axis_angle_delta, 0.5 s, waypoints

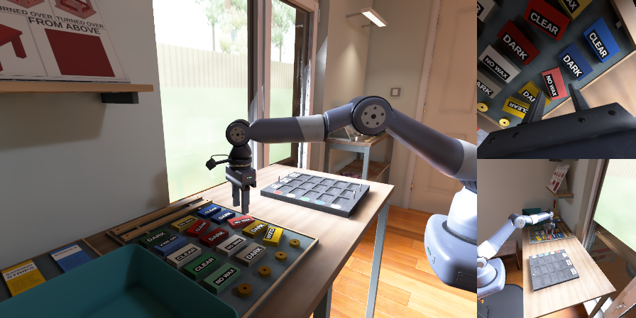R 672 262 68, 0 -1 -100, 83 -55 0, 48. Base. Camera 313 886 395, 49 -84 -24, -87 -50 -1

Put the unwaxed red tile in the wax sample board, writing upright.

position: -0.3 0.1 -4.0; rotation: 0.05 -0.27 0.96 0.6
